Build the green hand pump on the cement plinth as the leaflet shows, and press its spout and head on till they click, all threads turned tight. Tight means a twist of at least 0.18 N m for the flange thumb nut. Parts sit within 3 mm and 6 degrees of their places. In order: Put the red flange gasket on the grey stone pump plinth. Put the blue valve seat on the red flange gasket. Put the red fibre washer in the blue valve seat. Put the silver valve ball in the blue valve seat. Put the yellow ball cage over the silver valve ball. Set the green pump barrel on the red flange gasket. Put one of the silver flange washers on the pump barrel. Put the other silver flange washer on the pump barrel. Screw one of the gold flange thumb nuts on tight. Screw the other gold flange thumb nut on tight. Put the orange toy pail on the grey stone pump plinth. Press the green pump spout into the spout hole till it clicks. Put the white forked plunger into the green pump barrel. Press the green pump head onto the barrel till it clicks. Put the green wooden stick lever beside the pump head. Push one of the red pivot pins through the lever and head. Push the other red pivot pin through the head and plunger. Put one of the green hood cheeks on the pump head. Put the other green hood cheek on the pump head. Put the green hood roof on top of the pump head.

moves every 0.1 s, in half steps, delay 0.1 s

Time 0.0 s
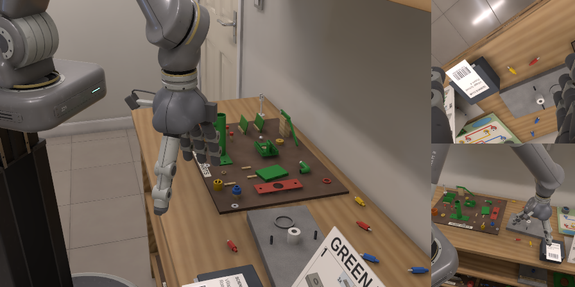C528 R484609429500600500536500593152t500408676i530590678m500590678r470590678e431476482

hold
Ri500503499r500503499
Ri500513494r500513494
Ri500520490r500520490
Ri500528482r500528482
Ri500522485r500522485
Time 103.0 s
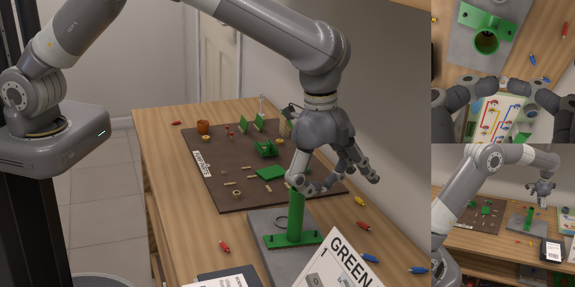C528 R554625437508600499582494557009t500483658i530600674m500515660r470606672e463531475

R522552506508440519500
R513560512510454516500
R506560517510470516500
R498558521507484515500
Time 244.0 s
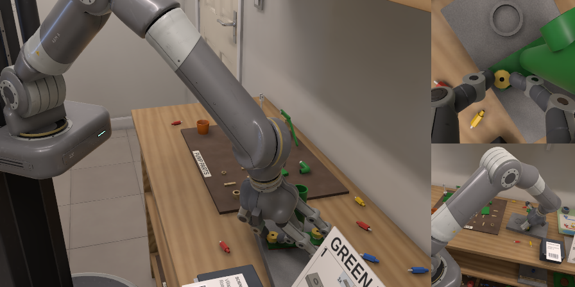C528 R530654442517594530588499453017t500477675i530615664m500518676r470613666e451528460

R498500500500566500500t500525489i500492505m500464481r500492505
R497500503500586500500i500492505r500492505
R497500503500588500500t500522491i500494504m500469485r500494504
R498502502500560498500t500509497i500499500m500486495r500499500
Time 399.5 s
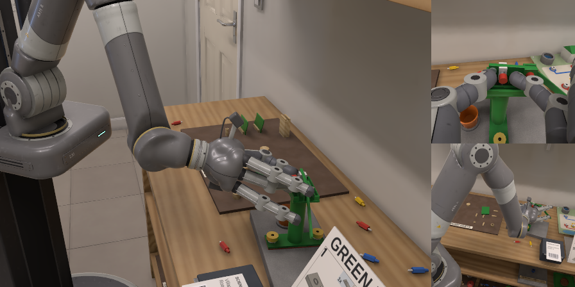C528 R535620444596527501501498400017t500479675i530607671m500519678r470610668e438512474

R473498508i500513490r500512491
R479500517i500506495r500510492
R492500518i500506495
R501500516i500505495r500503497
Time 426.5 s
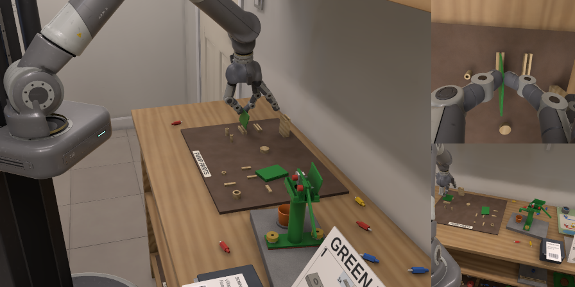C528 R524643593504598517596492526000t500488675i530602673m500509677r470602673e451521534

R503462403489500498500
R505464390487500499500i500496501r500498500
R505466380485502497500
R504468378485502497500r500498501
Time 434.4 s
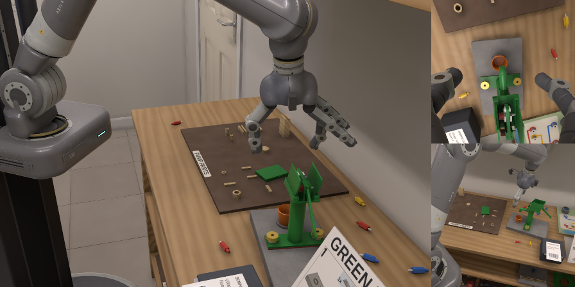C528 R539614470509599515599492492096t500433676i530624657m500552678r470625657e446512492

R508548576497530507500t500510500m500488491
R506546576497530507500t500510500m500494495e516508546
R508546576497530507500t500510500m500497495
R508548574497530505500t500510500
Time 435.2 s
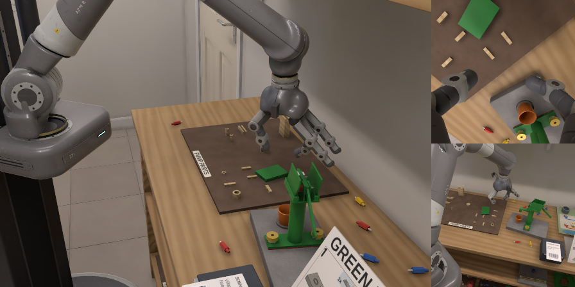C528 R542635503505600508585500447061t500455671i530624657m500539669r470624657e454518511

R508548574497530505500t500503498m500498500r500500499
R508546564497528503500t500509496i500496504m500492498r500497503
R506546558497530503500t500501497i500499500m500502501r500501500
R505544550497530503500t500500496i500502498
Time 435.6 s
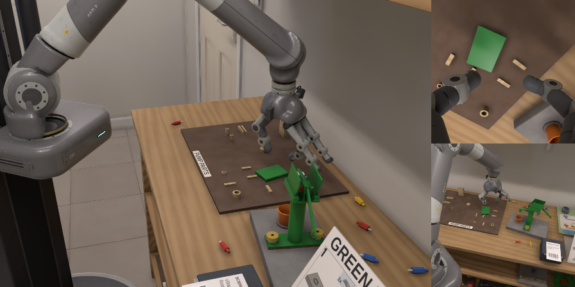C528 R544646517502600504571501429050t500460669i530621660m500534667r470623658e459524521

R505540542497530503500
R505536532497530503500i500503497
R503534522497528503500i500504496
R501530516498520502500t500499500
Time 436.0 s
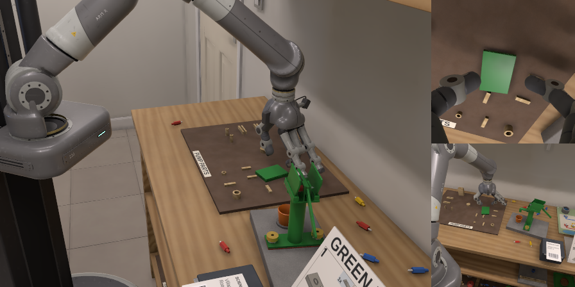C528 R544654525500600501553501415057t500459666i530621660m500539669r470625657e462530529

R500522508498514500500i500503497
R501512504
hold
Ri500503497
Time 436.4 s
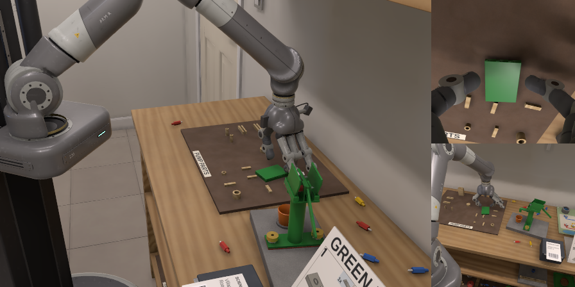C528 R545657526500600500547500412058t500458666i530620661m500539669r470625657e463532531

hold
R498502500i500503497
R498514498i500503497
R498528498i500506494
R498530498
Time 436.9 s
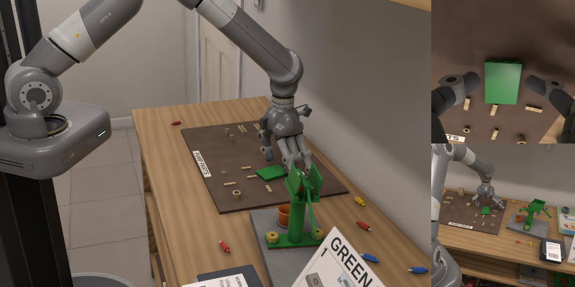C528 R544661526500600500547500412058t500458667i530618663m500539669r470625657e464534531

R498522498t500501498i500507494m500499498
R500514498t500503499i500505495m500497499r500499501
R500508500t500501498i500505495m500499498r500500499
R500504500500502500500t500502500i500503497m500498500r500499500
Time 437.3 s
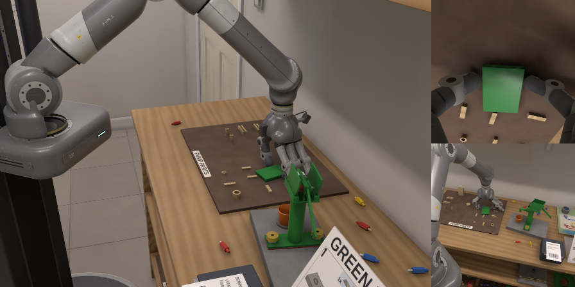C528 R544664526500600500547500412055t500459665i530620661m500538668r470624657e465535531

Rt500503500i500501499m500497499r500496503
R502506498t500503500i500498502m500496499r500496504
R502508498i500495504m500496499r500496503
Rt500503500i500495504m500497499r500496503
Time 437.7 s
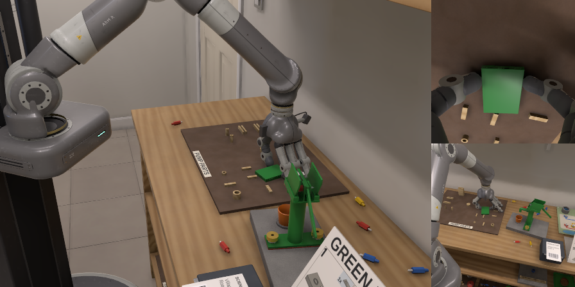C528 R544664526500600501547501412052t500460664i530617664m500535667r470616664e466535531

R500508498t500503500i500495503m500497499r500496503
R500510498t500503499i500496502r500494504
R500512498i500497502m500498499
Ri500493504
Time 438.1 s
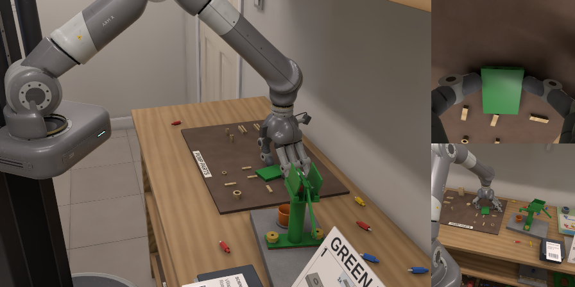C528 R544664526500600501547501412050t500461663i530612667m500535666r470612668e466536531

Rt500503499i500492505m500498498r500495503
Ri500493504r500494504
Ri500493504m500497498r500494504
hold
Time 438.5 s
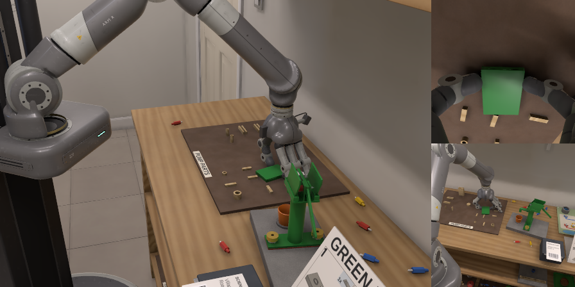C528 R544665526501600499547499412051t500461662i530609669m500535665r470610669e466536532

Ri500493504r500495503
hold
hold
R498502500t500503499i500493504r500495503
R498494500
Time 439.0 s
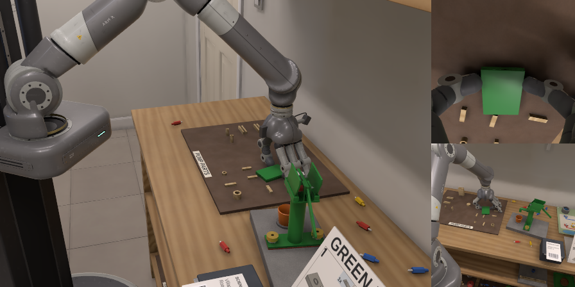C528 R544665526501600499547498412050t500461662i530607670m500535664r470609669e465535532

R498486500
R498480500
R500486500i500497501m500496498r500497501
hold
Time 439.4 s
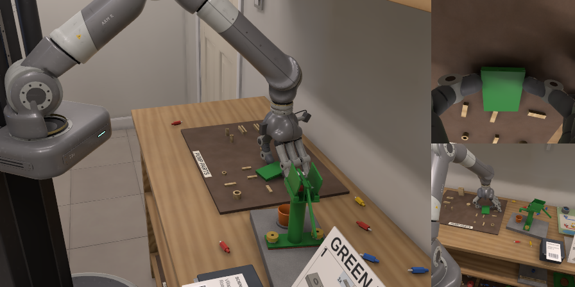C528 R544662526500600500547500412050t500462662i530601673m500535664r470605672e464534531

Rr500497501
Rr500497501
R498496498
R489480498499508496500
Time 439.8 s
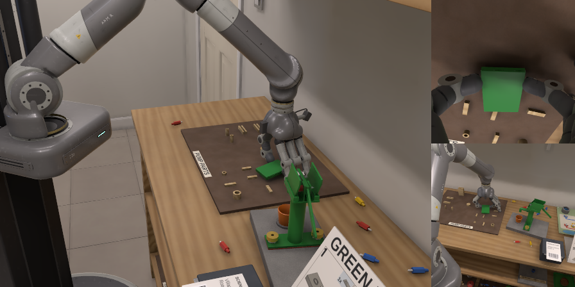C528 R544661526500600500547500412050t500462662i530600674m500535664r470600673e464534531

R479458496498518492500
R467436489499534486500
R463424473498546480500e420432517
R464416448498550474500
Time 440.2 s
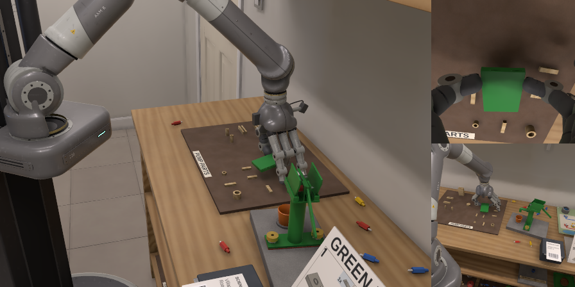C528 R539651524508600499528496404050t500462661i530600674m500535664r470599674e452522533

R466412430500552471500
R470416410502552471500
R478424400504552472500
R487432392509550476500
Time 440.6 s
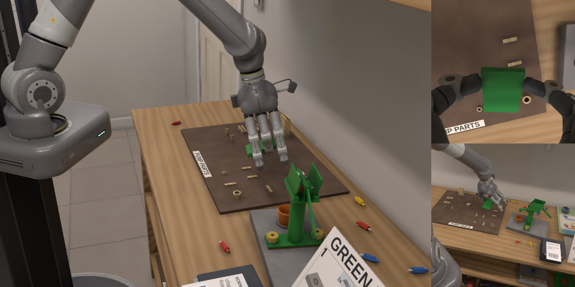C528 R533632507529596493488496401050t500462662i530600673m500535664r470599674e433508528

R492438387512550479500
R495442382515550486500
R497444384520548496500
R501446383523548503500
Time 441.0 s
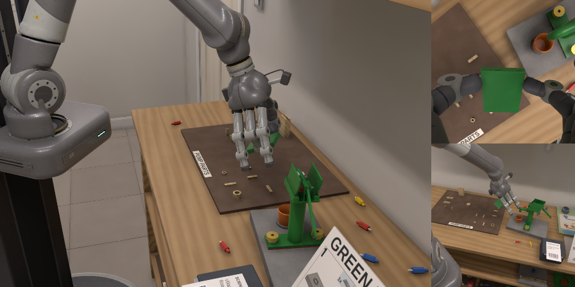C528 R531618482538592491452511413050t500462662i530600673m500535664r470599674e427503519

R503448381525548511500
R507452380527548519500
R512458385526548523500
R518470394524546525500
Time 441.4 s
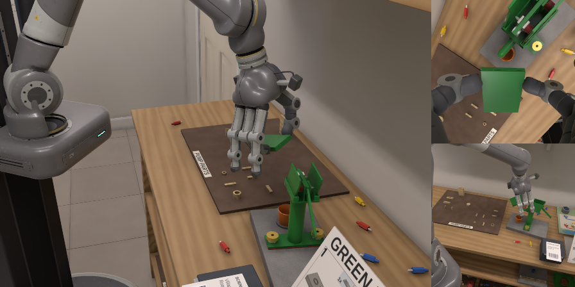C528 R532607456525597497422519440050t500462661i530600673m500535664r470599674e442510512

R520482406522544526500
R528498420520544524500
R535514437518546525500
R538526457513540522500
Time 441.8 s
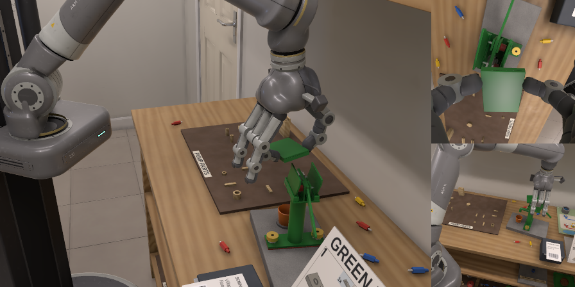C528 R537604436507600507404508473050t500462661i530600673m500535664r470599674e465527498

R534532476507528515500
R523524493504516509500
hold
hold
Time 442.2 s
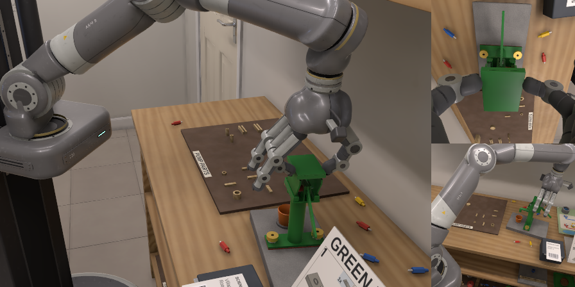C528 R543609432497599512400498492050t500462661i530600673m500535664r470599674e472538490

R498498500500500498500
R500500500
hold
hold
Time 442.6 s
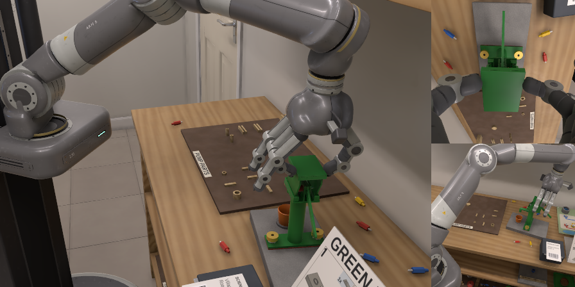C528 R543610432498599512400498492050t500462661i530600673m500535664r470599674e472538490

R500502502
R500506502502500500500
R500508502
R498510500
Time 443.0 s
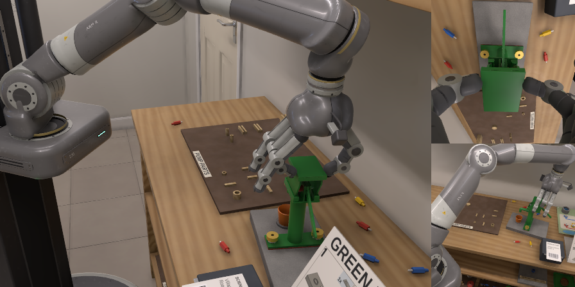C528 R543611432498599512400499492050t500462661i530600673m500535664r470599674e472538490

R498510500
R500508500
hold
R500502500
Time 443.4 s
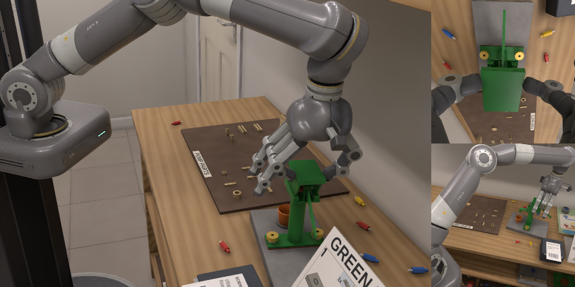C528 R543612432498599512400499492050t500462662i530600673m500535663r470599674e472539491

Rt500504498
hold
Rt500503499m500497500
R500498500t500501500m500499500
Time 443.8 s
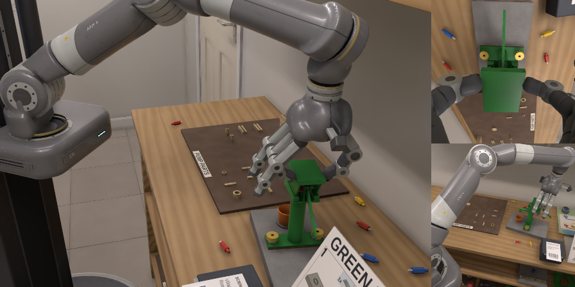C528 R543613432498599512400499492050t500462661i530600673m500535663r470599674e472539491

R500494498t500499501m500500501
R500492498t500498503m500502503
R500490500t500496507m500503506
R500482500501502496500t500497505
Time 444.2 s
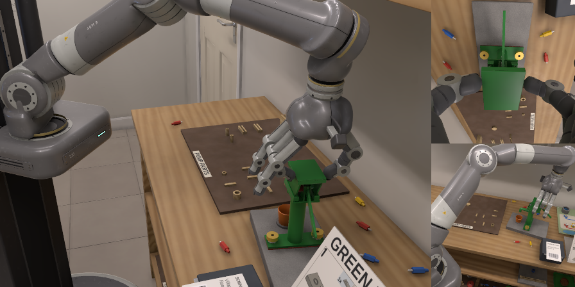C528 R543611432498599512400499492055t500460664i530600673m500538667r470599674e472538490

R497472497502502489500t500499503i500509495m500502503r500509495
R490468482503502485500i500514492m500501501r500514492
R485470467504500483500i500515490m500501500r500516490
R480478455506500480500t500500499i500513491r500513491
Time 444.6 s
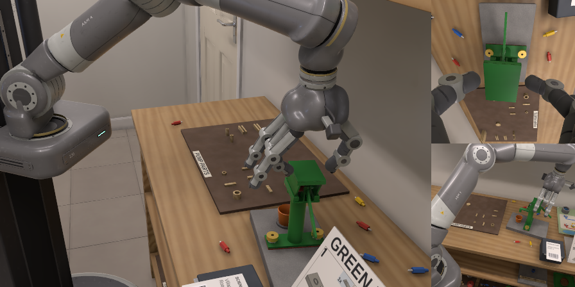C528 R542605428508599515401509494058t500458668i530611667m500540670r470611667e468533489

R476482448506502478500t500499500i500511492m500501500r500511492
R474482448506502480500i500507495r500508494
R475482452504502483500i500506496r500506495
R474480467501500496500i500504497
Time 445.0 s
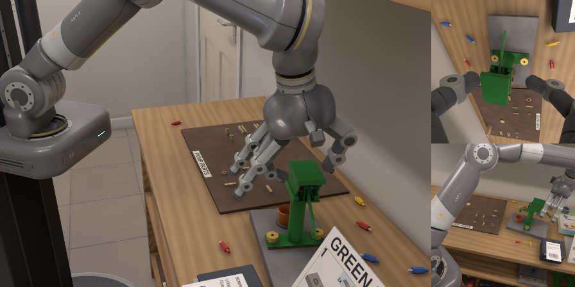C528 R537601417522596519403524495060t500457667i530622659m500540670r470622659e462528483

R470474484497500513500r500502498
R465466499491498526500
R461462509491498535500
R462466506494498530500
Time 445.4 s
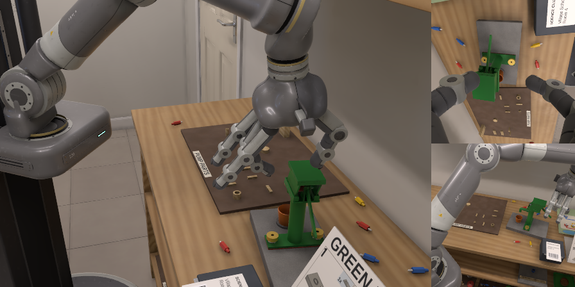C528 R529594416507599514401508494060t500457668i530625657m500540670r470624657e462528482

R471476498496498519500
R483488496498500511500
hold
hold
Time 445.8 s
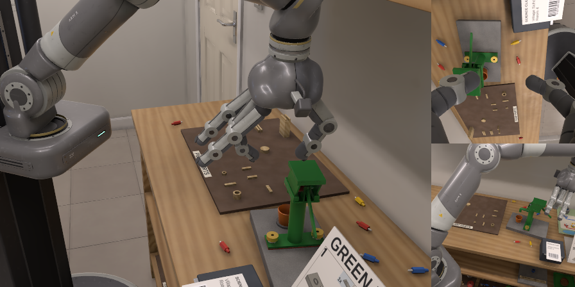C528 R525590415498599512400499493060t500457668i530625657m500540670r470624657e462528482

hold
hold
hold
hold
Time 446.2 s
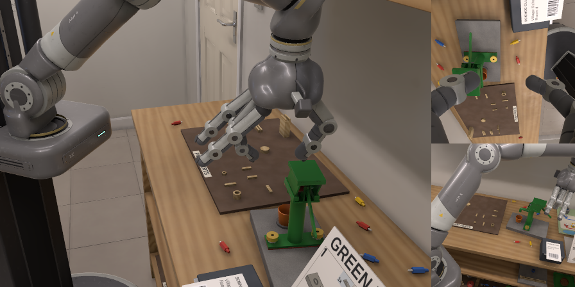C528 R525590415498599512400498493060t500457668i530625657m500540670r470624657e462528482

hold
hold
hold
hold
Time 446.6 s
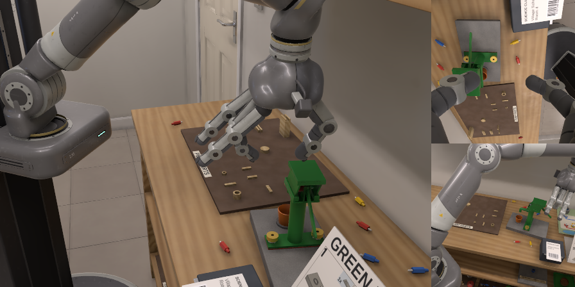C528 R525591415498599512400498493060t500457668i530625657m500540670r470624657e462528482

done
